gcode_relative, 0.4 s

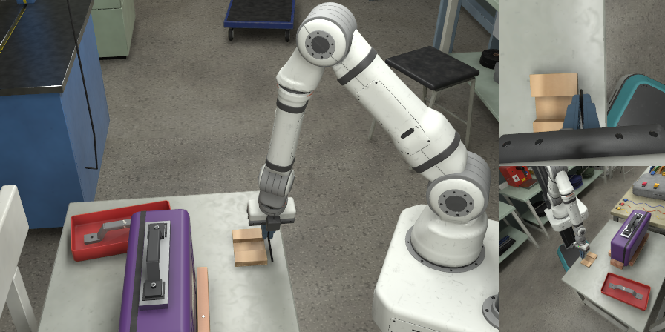R 479 -28 756, 17 -20 -97, -86 -51 -5, 4. Base. Camera 61 1035 1793, 32 -74 -59, -92 -39 -2

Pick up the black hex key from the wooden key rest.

G91 G1 X0.9 Y-0.7 Z8.0 A1.6 B2.5 C-0.1 S0.1
